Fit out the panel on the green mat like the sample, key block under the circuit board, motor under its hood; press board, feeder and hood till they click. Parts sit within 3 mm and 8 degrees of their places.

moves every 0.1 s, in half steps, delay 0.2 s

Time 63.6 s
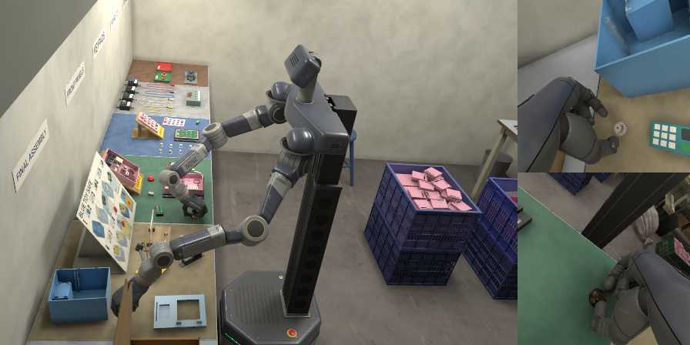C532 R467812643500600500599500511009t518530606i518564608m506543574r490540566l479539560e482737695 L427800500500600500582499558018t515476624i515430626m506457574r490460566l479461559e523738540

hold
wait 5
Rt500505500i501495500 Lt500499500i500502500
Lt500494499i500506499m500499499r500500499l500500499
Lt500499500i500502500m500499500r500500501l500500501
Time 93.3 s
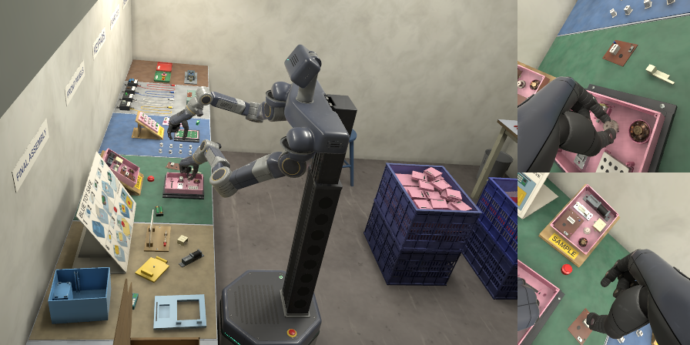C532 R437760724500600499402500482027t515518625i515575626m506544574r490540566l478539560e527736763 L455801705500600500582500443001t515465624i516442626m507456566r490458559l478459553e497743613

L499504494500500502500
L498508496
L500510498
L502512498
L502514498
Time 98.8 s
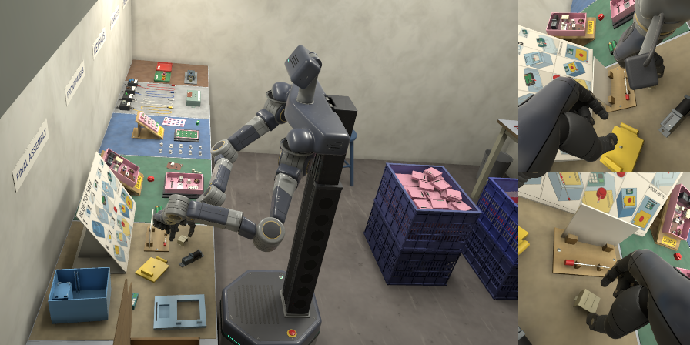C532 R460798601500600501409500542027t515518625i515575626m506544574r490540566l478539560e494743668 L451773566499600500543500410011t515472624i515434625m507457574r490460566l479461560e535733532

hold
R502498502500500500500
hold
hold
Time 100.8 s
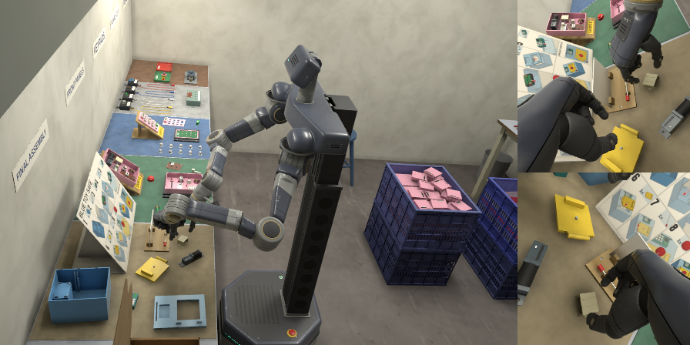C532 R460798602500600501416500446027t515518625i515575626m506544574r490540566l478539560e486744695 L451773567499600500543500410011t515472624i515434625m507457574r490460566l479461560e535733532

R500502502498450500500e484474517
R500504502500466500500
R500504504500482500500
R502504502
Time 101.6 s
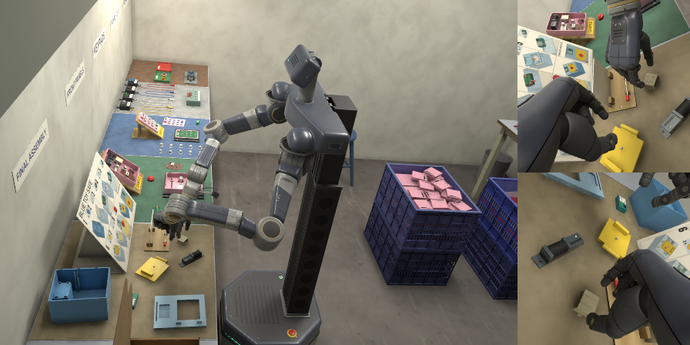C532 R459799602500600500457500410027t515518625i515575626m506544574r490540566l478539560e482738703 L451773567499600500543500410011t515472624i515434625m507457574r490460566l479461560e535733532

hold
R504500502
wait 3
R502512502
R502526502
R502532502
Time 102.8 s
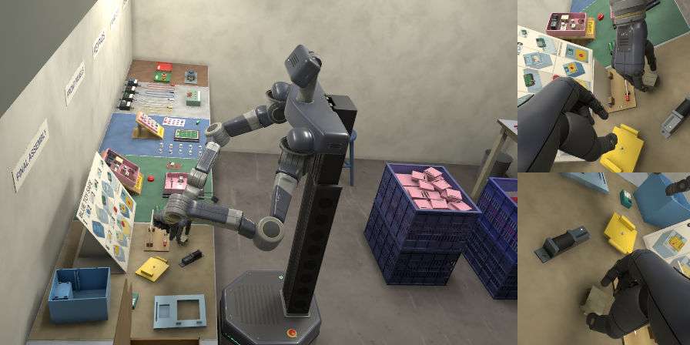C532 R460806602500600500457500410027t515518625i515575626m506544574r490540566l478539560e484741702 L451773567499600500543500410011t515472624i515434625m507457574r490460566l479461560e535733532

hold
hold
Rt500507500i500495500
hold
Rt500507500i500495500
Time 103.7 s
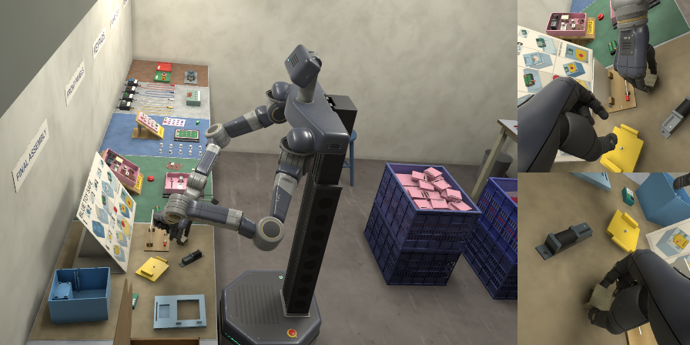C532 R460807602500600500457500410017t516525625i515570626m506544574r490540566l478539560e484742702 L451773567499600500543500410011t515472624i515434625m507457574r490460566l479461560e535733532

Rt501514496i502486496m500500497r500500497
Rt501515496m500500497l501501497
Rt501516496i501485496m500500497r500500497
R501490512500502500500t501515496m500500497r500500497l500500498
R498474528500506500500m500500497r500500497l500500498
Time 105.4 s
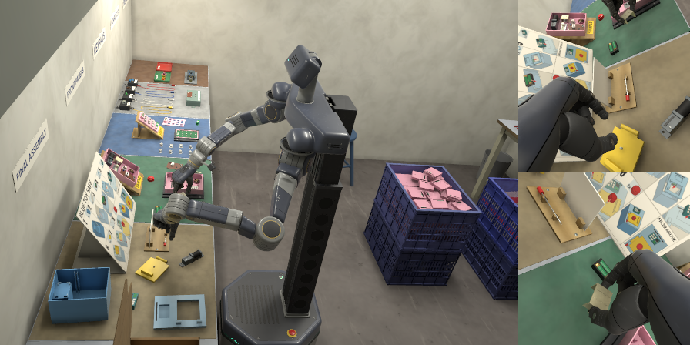C532 R451793660500600499415499447016t515526624i514569625m506545563r490542556l478542551e507744747 L451773567499600500543500410011t515472624i515434625m507457574r490460566l479461560e535733532

R483500623500534500500
R483508623502534500500
R484520609502530500500
R489534585500524500500e537504509
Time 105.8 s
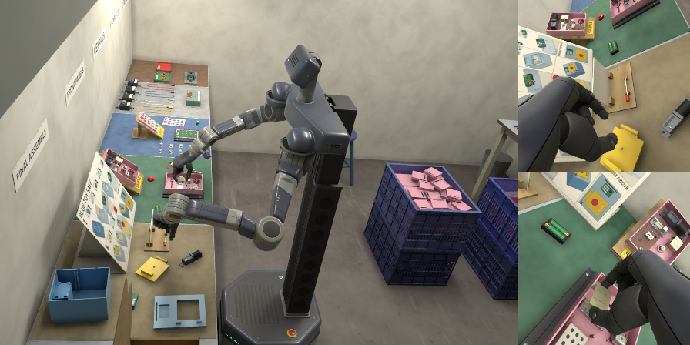C532 R447792688500600499404500471016t515526624i514569625m506545563r490543556l478542551e522742757 L451773567499600500543500410011t515472624i515434625m507457574r490460566l479461560e535733532

R493538556500516500500
R498532528502508500500
R501520508
hold
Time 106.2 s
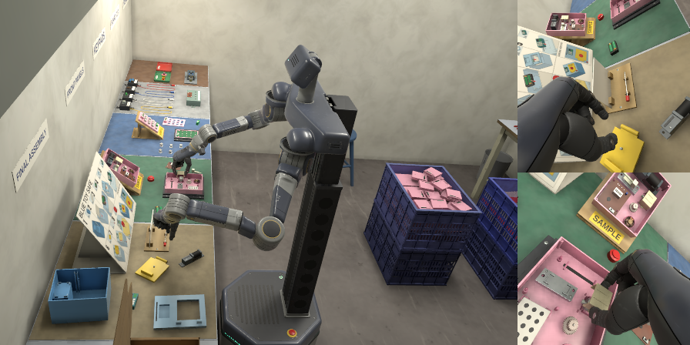C532 R444798707500600500401500489016t515526624i514569625m506545563r490543556l478542551e532743760 L451773567499600500543500410011t515472624i515434625m507457574r490460566l479461560e535733532

Rt500515496i503485496
hold
hold
hold
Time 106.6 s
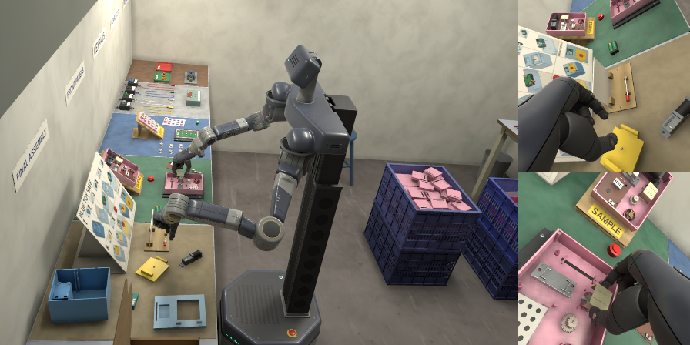C532 R444801708500600500400500490016t515526624i515569625m506545563r490543556l478542551e533745759 L451773567499600500543500410011t515472624i515434625m507457574r490460566l479461560e535733532

hold
hold
R500498498
hold
hold
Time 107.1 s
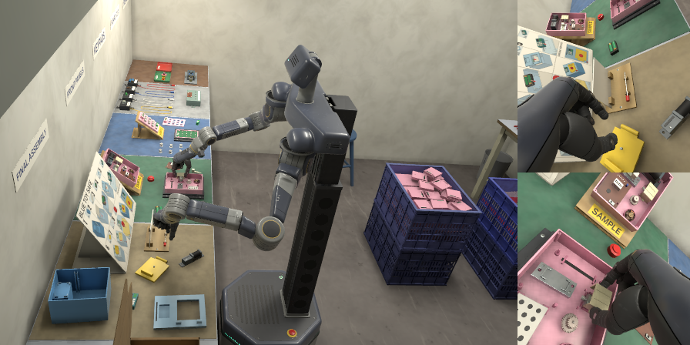C532 R444801708500600500400500490016t514526624i516569625m506545563r490543556l478542551e532745759 L451773567499600500543500410011t515472624i515434625m507457574r490460566l479461560e535733532

hold
R504500504500506500500
R508502505500510502500
R508504503
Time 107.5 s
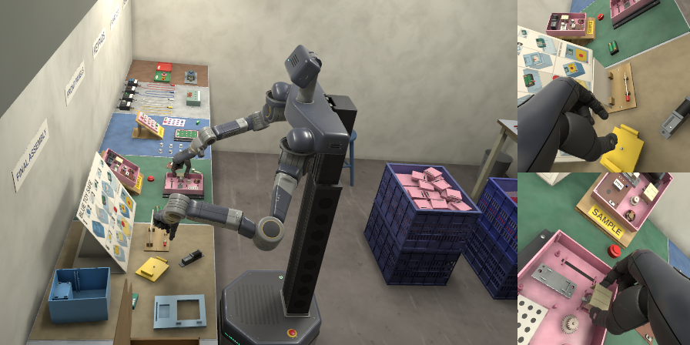C532 R444801708500600500400500491016t514526624i516569625m506545563r490543556l478542551e532745759 L451773567499600500543500410011t515472624i515434625m507457574r490460566l479461560e535733532

R504506500500502500500
R502508502
R502508500
R502508500
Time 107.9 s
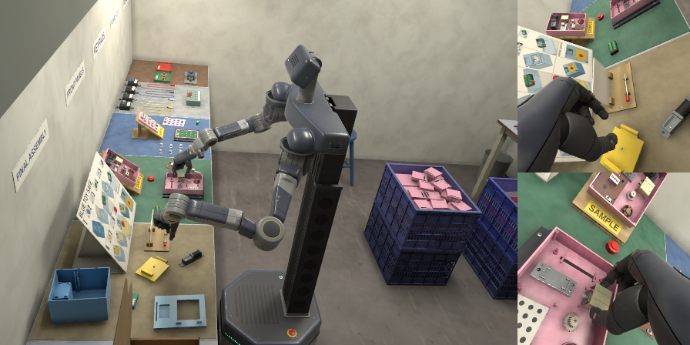C532 R445802708499600500400499495016t514526624i516569625m506545563r490543556l478542551e534747758 L451773567499600500543500410011t515472624i515434625m507457574r490460566l479461560e535733532

R502506500t502515496
R502504500
R502504500
hold
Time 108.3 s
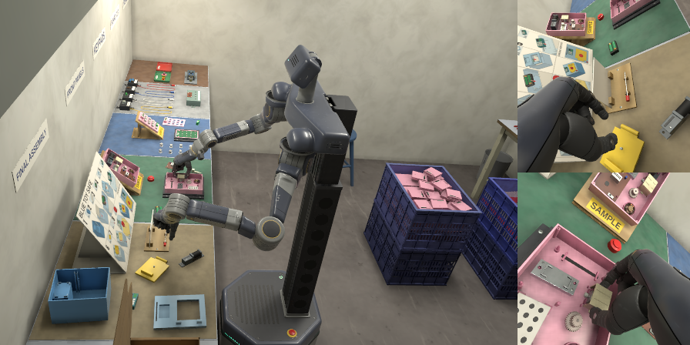C532 R445804708499600500400499495016t515526624i516569625m506545563r490543556l478542551e534747758 L451773567499600500543500410011t515472624i515434625m507457574r490460566l479461560e535733532

hold
hold
Rt501508498i500492498
Rt499500500i500499500
Rt500499500i500502500
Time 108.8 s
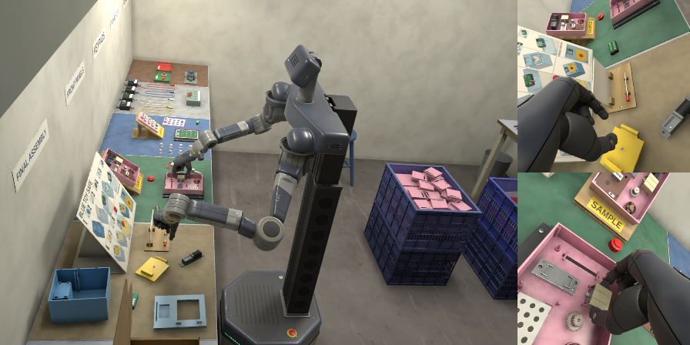C532 R445805708499600500400499495016t515526624i516569625m506545563r490543556l478542551e534748757 L451773567499600500543500410011t515472624i515434625m507457574r490460566l479461560e535733532

Rt500497500i501503500
Rt500497500i500504500
Rt500494500i500505500m500499503r500499502l500499501
Ri499503500m500499507r500496503l500500503
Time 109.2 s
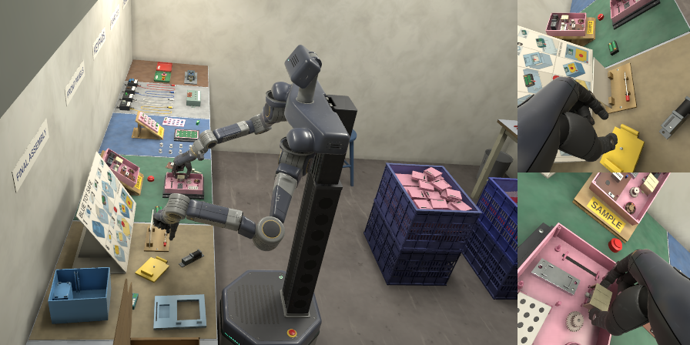C532 R445805708499600500400499495019t515524625i515571625m506545563r490543556l478542551e534748757 L451773567499600500543500410011t515472624i515434625m507457574r490460566l479461560e535733532

Ri500501500m500498507r500499505l500499504
Rm500499507r500499503
Rr500501505l501498505
R506488501502504500500m500501503r500499505l501498503
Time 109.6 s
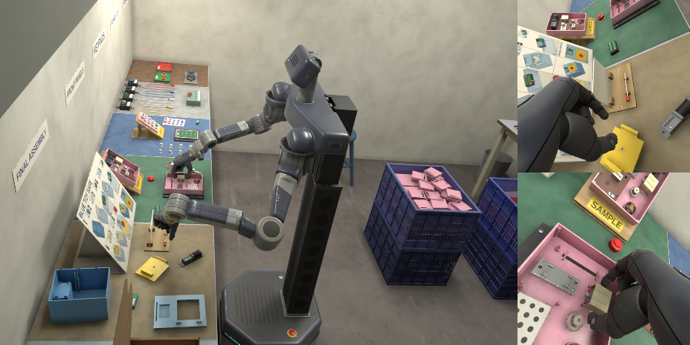C532 R445805708499600500400499495026t515519624i515575625m506544569r490540559l478541554e534748757 L451773567499600500543500410011t515472624i515434625m507457574r490460566l479461560e535733532

R514464499508512501500l501499503
R526452498520528498500m500500501r500500502e479510484
R541456496535544495500m500500501r500500501l500500501e451520468
R551466494543556492500r500500501l500500501e426528447
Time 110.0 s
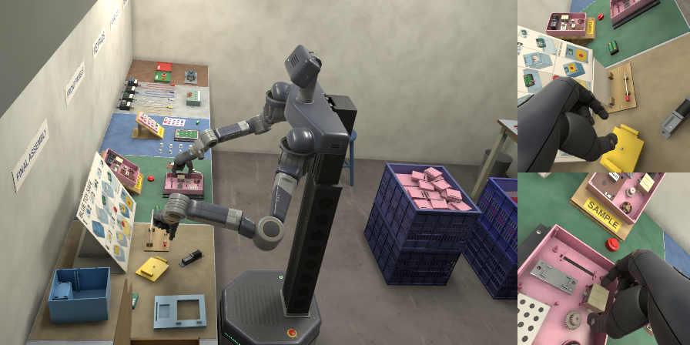C532 R446801708499600503400499499026t515518624i515575625m506544573r490540565l479539558e534748757 L451773567499600500543500410011t515472624i515434625m507457574r490460566l479461560e535733532

R553478495545562486500e412528430
R547490496537554485500e424520433
R532502497525534488500
R520508500515520491500
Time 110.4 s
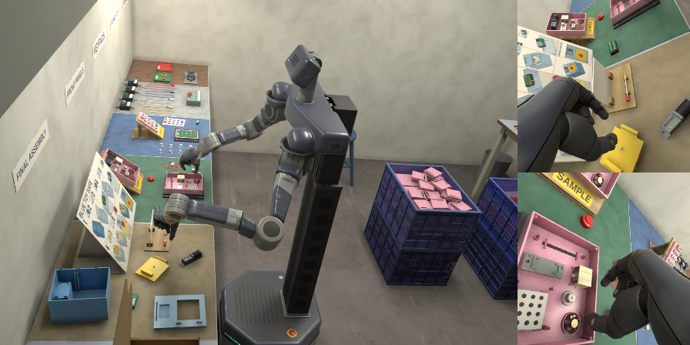C532 R456793709512595529407500537026t515518624i515575625m506544574r490540566l478539559e521753747 L451773567499600500543500410011t515472624i515434625m507457574r490460566l479461560e535733532

R514512495509514493500e461484489
R514514495509514493500e412422516
R512514503508512495500e414414519
R505514507506508497500e460460502
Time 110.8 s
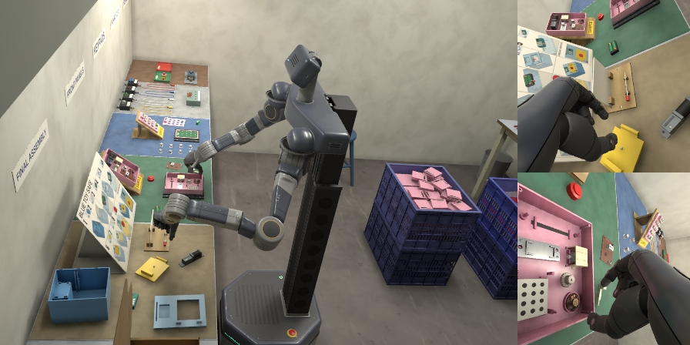C532 R461795708525589538416500555026t515518624i515575625m506544574r490540566l479539560e512754740 L451773567499600500543500410011t515472624i515434625m507457574r490460566l479461560e535733532

R504514502502504498500e490494495
hold
hold
hold
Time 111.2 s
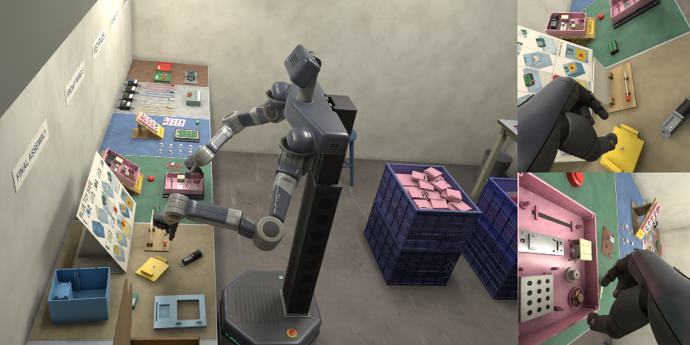C532 R463798708530586540420499560026t515518624i515575625m506544574r490540566l479539560e501743742 L451773567500600500543500410011t515472624i515434625m507457574r490460566l479461560e535733532

hold
R502502502t500506500i499494500
R504506502498500500500
R504508502t501514497i501487497m500500499r500500499l500500499
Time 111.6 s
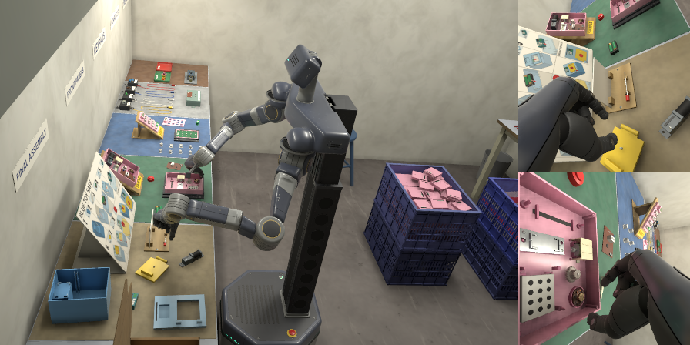C532 R463798708530587540420500560026t515518625i515575625m506544574r490540566l479539560e501743742 L451773567499600500543500410011t515472624i515434625m507457574r490460566l479461560e535733532

R502510502t500502500i500497500m499500500r499500500l501500500
R502514502t500503500i500496500m499500500r500500501
R502516502m500500501r500500501
R502516500500500500500t500503500i500497500
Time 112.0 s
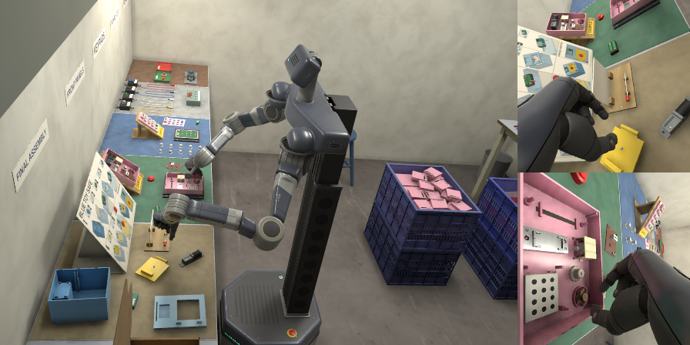C532 R463800709530587540420500560012t515528624i515566625m506544574r490540566l479539559e502744742 L451773567499600500543500410011t515472624i515434625m507457574r490460566l479461560e535733532

R502516500t501516495i502484495m500500499r500500498l500500499
R502516500t504532487i506469486m500500497r500500497l500500497
R502512500t504534484i506467483r500500497
R502508502t502519492i503483492m500500497r500500497l501500497
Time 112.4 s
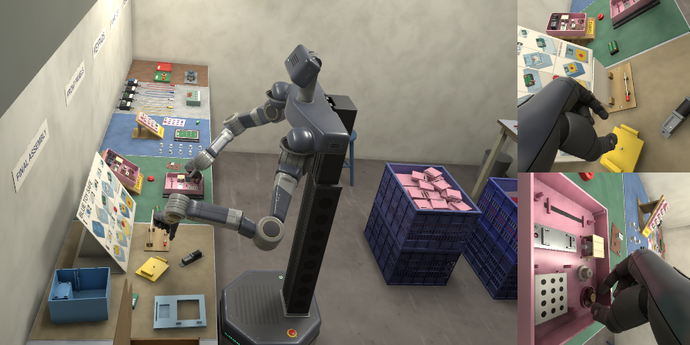C532 R463804709530587540420500560000t515536622i516556623m506543574r490540565l479539559e503745742 L451773567499600500543500410011t515472624i515434625m507457574r490460566l479461560e535733532

R502510500t499487504i498514505m500500502r500500502l500500502
R502510500i498515505r500500502l500500502
Rt500488503i497517505l500500503
Ri497519505r500500501
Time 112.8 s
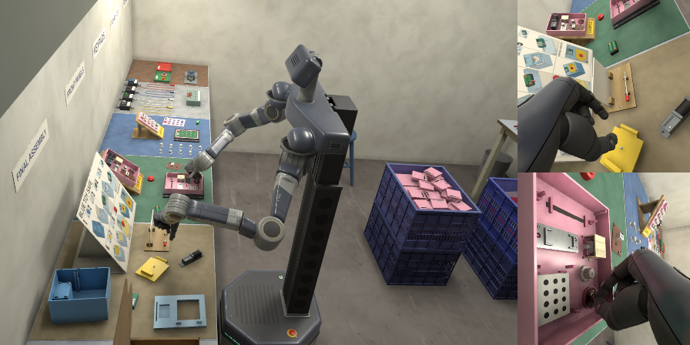C532 R463804708530587540420500560000t515537622i518551621m506543572r490540564l479539557e503745741 L452773567499600500543500410011t515472624i515434625m507457574r490460566l479461560e535733532

Rt500498500i497521505m500500501r500500501
Ri497521505
Ri499508502
Rt500501501i500496500
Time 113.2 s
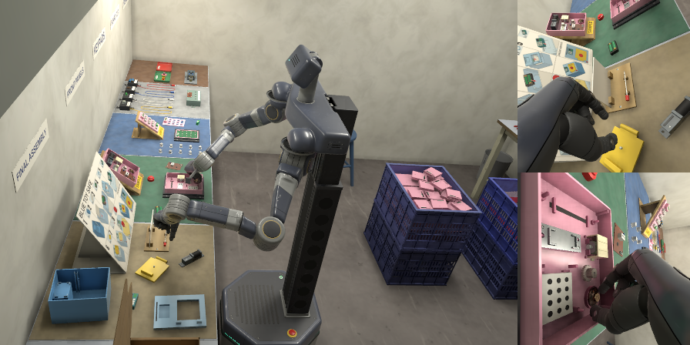C532 R463806708530587540420500560012t515529624i515568626m506544574r490540566l479539559e503746741 L451773567499600500543500410011t515472624i515434625m507457574r490460566l479461560e535733532

Rt500501500i501493499
Rt500502500
Ri500497499
Rt500499500
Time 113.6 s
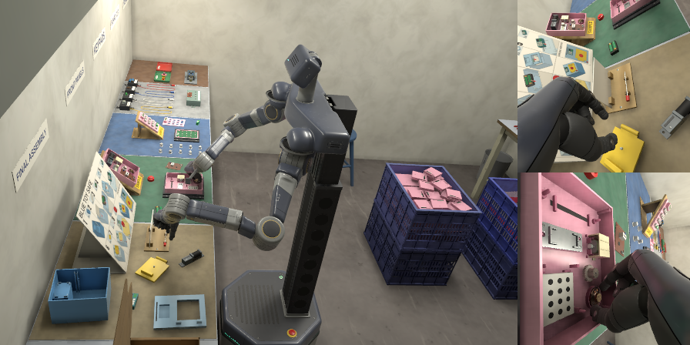C532 R463806709530587540420500560011t515529624i515568626m506543574r490540566l479539559e503746741 L451773567499600500543500410011t515472624i515434625m507457574r490460566l479461560e535733532

Rt501505499i501492498m500500499r500500499l500500499
Rt501506498i501492498m500500497r500500497l500500497
Rt501505499
Rm500500497r500500497
Rt500501500m500500497r500500497l501501498
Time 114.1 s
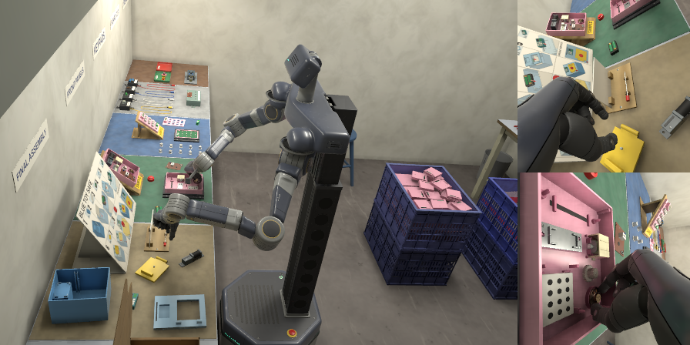C532 R463806709530587540420500560006t515532624i516562625m506543573r490540565l479539558e503746741 L451773567499600500543500410011t515472624i515434625m507457574r490460566l479461560e535733532

Rm500500497l501501498
Ri500497500m500500497r500501498
R502500502500506500500l500501499
R502500502500514500500t501502499i501497499m500500498
R502500502500520500500r499501499l500500499
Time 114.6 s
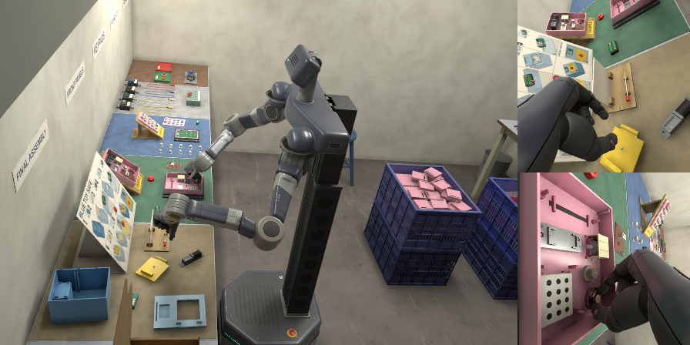C532 R463806709530587540420500560006t515532624i515562625m506544569r490540561l479540555e503746741 L451773567499600500543500410011t515472624i515434625m507457574r490460566l479461560e535733532

R500500502500522500500i501497499l500500499
R500500502500522500500t501501500i500497499
R500500502500520500500t501502500
R502500502500514500500e491500491
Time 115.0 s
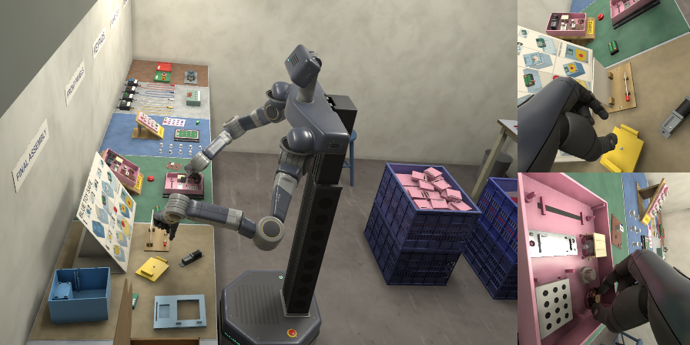C532 R463806709535587535429500570006t515532623i516562625m506544567r490541560l479541554e503748738 L451773567499600500543500410011t515472624i515434625m507457574r490460566l479461560e535733532

R502500500
R502500500500502500500
hold
hold
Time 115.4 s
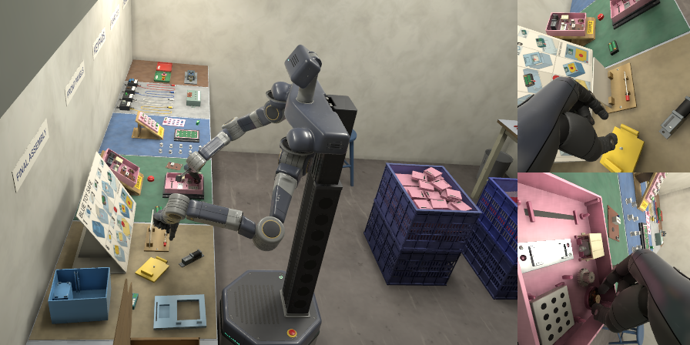C532 R463806709539586532437500577006t514532624i516562625m506544567r490541559l478541554e502748737 L451773567499600500543500410011t515472624i515434625m507457574r490460566l479461560e535733532

R502498500
R502496500500498500500t501503499i500496499
R502496500498486502500t501502499i500497499m500501499r500501499
R504498498495472506500i501497500
R506498501495466506500
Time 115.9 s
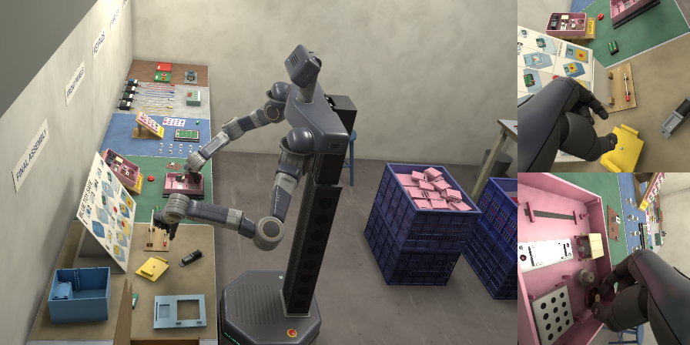C532 R463805709539587532435501576003t515534623i516560624m507544567r490541559l478541554e502748737 L451773567499600500543500410011t515472624i515434625m507457574r490460566l479461560e535733532

R506498501496466504500t500501500i500498500
R504500500496476502500
R502500500498488502500t500500501i499499500m500500501r500499501
Ri500499500m500499502l501500501
